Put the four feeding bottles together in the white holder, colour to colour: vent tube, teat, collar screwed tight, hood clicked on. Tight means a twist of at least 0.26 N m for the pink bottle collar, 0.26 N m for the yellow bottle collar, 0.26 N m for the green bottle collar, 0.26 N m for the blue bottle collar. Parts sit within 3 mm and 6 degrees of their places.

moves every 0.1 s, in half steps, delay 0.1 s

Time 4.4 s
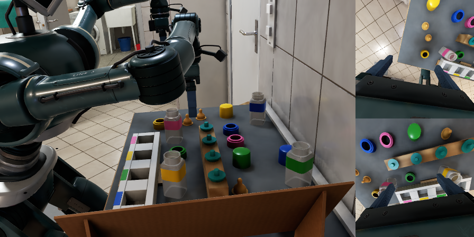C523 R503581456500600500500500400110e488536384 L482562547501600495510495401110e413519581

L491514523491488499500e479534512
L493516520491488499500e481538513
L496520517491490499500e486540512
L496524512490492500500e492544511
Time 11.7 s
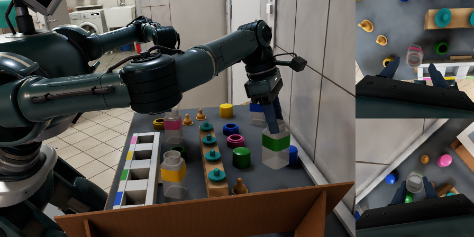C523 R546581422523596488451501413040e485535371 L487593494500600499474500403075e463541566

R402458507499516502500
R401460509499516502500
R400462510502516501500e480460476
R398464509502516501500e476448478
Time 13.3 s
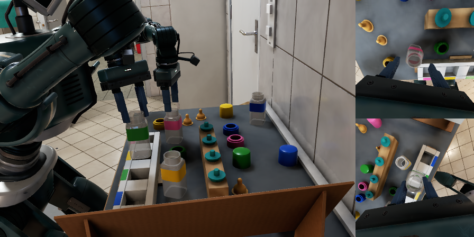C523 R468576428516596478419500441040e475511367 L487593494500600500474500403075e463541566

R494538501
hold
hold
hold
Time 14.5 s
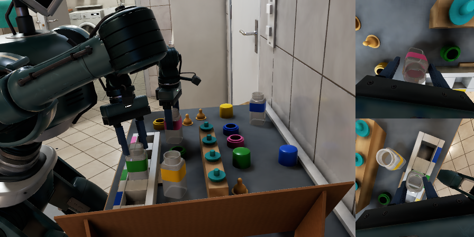C523 R466597428514597478416500445041e481520373 L487609495500600500476500403075e463548566

hold
R500502500500500500517 L500502500500500500474
hold
hold
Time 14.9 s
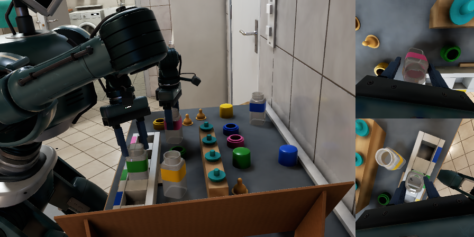C523 R465597428514596478416500445054e481520373 L486609494500600500476500403061e463548566

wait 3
L500500500500500500497
L500500500500500500497
hold
hold
R502482501505490503500 L500476500500496500500
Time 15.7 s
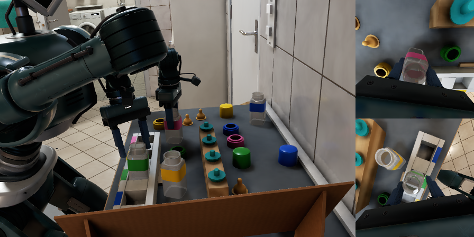C523 R465597428514597478416500445057e481520373 L486609494500600500476500403052e463548566

R503462502508478506500 L500450500500492500500
R514448498510470507500 L500420497500488500500e498462503
R527448492510466510518 L492410494500486500500e501452496
R550468484511464512500 L466430476500484500500
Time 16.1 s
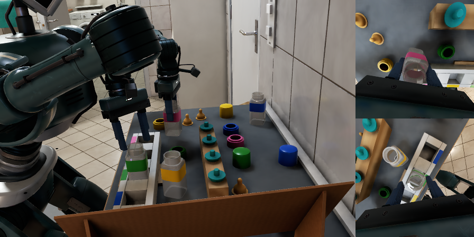C523 R467590428514598485425500434057e478518367 L486600494500600500481500402051e463544566

R568494477511462512500 L433462456500484500500
R576512472511462512500 L417492444499484502500
R570522473508464513500 L415510443499484502500
R557530479506466512500 L430524453499486502500
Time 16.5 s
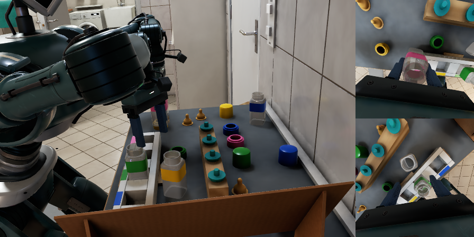C523 R481588423506600497447500415075e473528350 L473590485500600500494500400051e469537558

R538532485506472509500 L451530468500490500500
R519520494504484505500 L475522483499494502500
R506506499
hold
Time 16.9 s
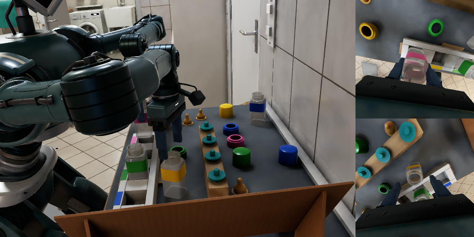C523 R488593421500600500462500408075e472532348 L464595479500600500501500400051e473539553

L500500500
hold
hold
R500528500e503506502 L499518502
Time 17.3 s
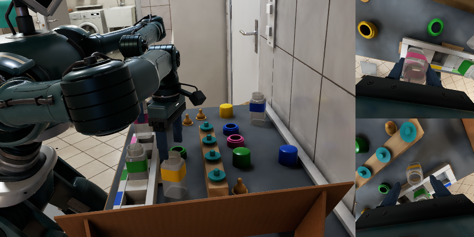C523 R488593421500600500462500408075e472532348 L464595479500600500501500400051e473539554

R500558500500502500500e506518502 L500538503
R498572499 L502548501
R500566500 L502544501
R500544500 L500532500
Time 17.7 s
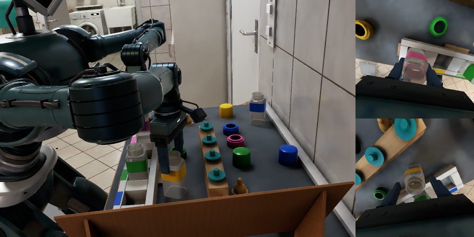C523 R488604421500600500461500408075e473536348 L464603479500600500501500400052e474543554

R500520500 L500520500
R500506500 L500510500
R500502500
hold
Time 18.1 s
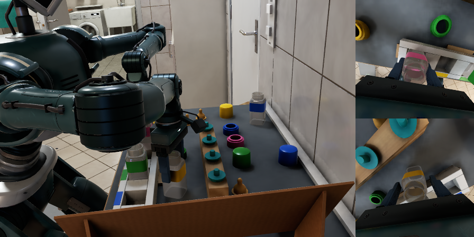C523 R488609421500600500461500408075e474539349 L464606479500600500501500400051e474546554

hold
R500500500500500500474 L500500500500500500516
R500502500
hold
hold
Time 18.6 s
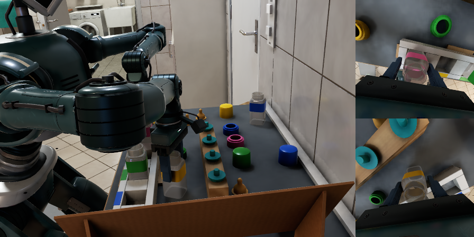C523 R488609421500600500461500408061e474539349 L464606479500600500501500400067e474546554

hold
R500500500500500500497
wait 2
L500478500501502498500
L502450501501504498500e498464499
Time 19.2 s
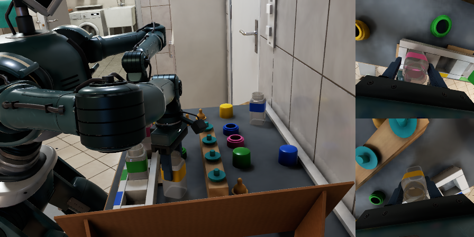C523 R488609421500600500461500408051e474539349 L464606479500600500501500400067e474546554

L504424501500508497500e493448507
R500496500 L513412506500510497508
R500476503500496500500 L542426517500512497500
R502454511500490500500 L574450527500512497500
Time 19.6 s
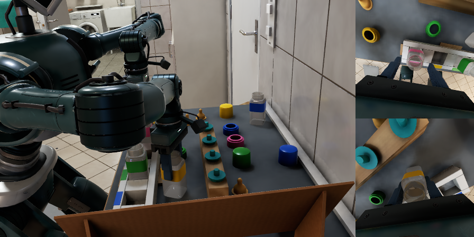C523 R488607421500600500462500408051e474538349 L468588481502600499493500400075e471535556

R511450544500484500500 L592470536500510497500
R518456579500480500500 L597482539501510496500
R514466598498478499500 L599488540501510496500
R499472602500478500500e541478595 L599492540501510496500
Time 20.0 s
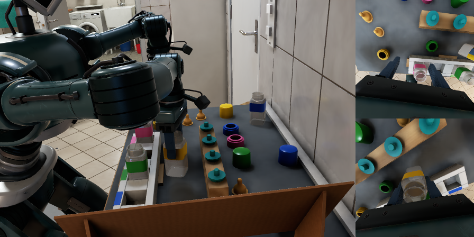C523 R491597435500600500475500403051e481534361 L488584489504600499486500401075e466536561

R468476590500480500500 L600494539501510496500
R442480576500480500500 L598496537501512496500e500500500
R416486553500478500500 L598498537501512496500
R403492534502478501500 L598500537499510494500
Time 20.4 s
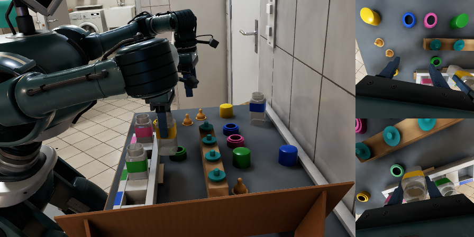C523 R482594450500600499488499401051e485530375 L506583496506600498479500402075e466537562

R412502517502482501500 L600504536499510494500
R435510508500488500500 L600504536499512494500
R465510505500494500500 L600506536501512496500
R487504501 L598508537501510496500e523498470
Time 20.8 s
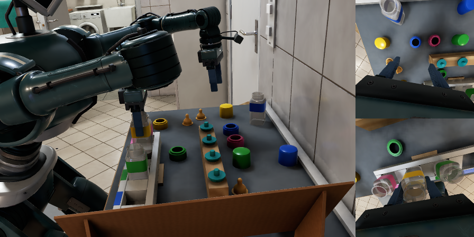C523 R465594454500600500500500400051e486529383 L530583506509600497470500405075e470539558

L600512536499510494500
L598514535499512494500
L596522533499512494500
L595526532499510494500
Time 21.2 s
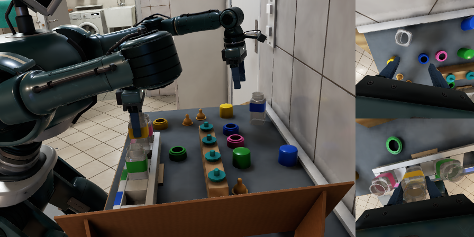C523 R465594454500600500500500400051e486529383 L550586514511599495462499407075e477540549

L575532526501508496500
L552534517500506497500
L527524507500504497500
hold
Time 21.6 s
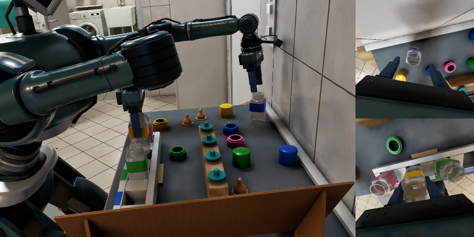C523 R465594454500600500500500400051e486529383 L561592519512599494458499409075e481543540

L501502498
hold
hold
hold
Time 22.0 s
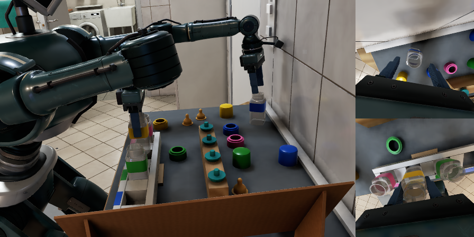C523 R465594454500600500500500400051e486529383 L562593519513599494458500409075e482543539

R499518502 L500528500
R500538503 L500558500
R500548503500498500500 L502574501
R500544500 L502566501e501524498
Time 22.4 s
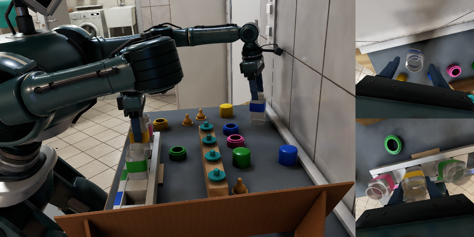C523 R465600454500600500500500400051e487531383 L562601519513599494458500409075e482546540

R498534499e503512502 L500544500
R500522500 L500520500
hold
R500502500 L500502500
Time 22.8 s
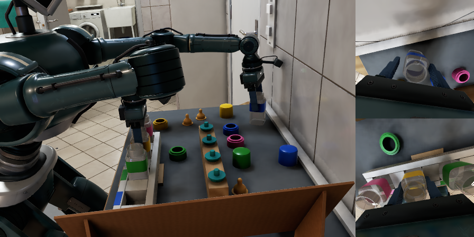C523 R465606454500600500501500400051e488535384 L562609519513599494458500409075e482550539

hold
hold
R500502500500500500516 L500500500500500500474
L500502500
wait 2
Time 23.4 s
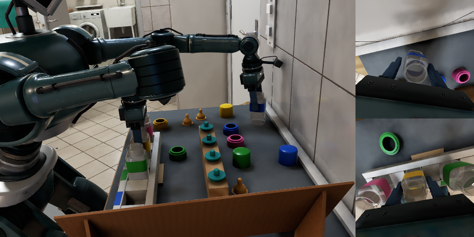C523 R465606454500600500501500400064e488535384 L562609519513599494458500409063e482550539

hold
L500500500500500500497
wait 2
R500476500 L498474499500498500500
R501450498 L495450494500496500500
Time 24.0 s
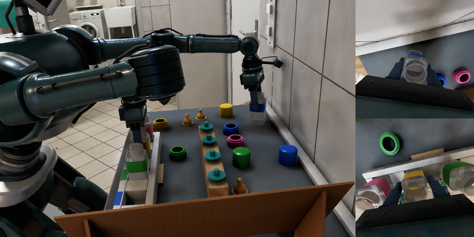C523 R465606454500600500501500400067e488535385 L562609519513599494458500409051e482550539

R502422497500502500500 L478432472500494500500
R506410492 L458432448500492500500
R527416472 L444442434500490500500
R546434449 L435456425500490500500
